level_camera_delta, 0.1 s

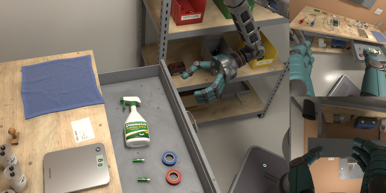R 261 1091 1048, -85 40 -33, 38 3 -93, 119, tips 0 -75 232, 37 72 234, 0 73 235, -37 73 234. L 497 708 121, -87 49 -4, -19 -26 95, 202, tips 0 120 232, 37 -117 234, 0 -117 234, -37 -117 234. Camera 1142, 1 75 66, 100 -2 0

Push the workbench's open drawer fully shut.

R469528493497506499501t500500500i500501500m500500500r500500500 L500500500500500500500
